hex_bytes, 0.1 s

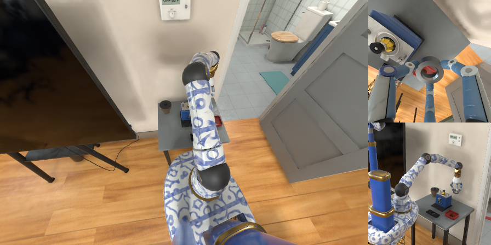R 155 610 663, 0 100 1, 96 0 29, 50, tips 0 -33 146, 29 16 146, -29 18 146. Base. Camera 1477, 0 83 56, 100 0 0

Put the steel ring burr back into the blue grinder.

7E86DD7D17FE7FE74FC02800800800800800800800800800800800800
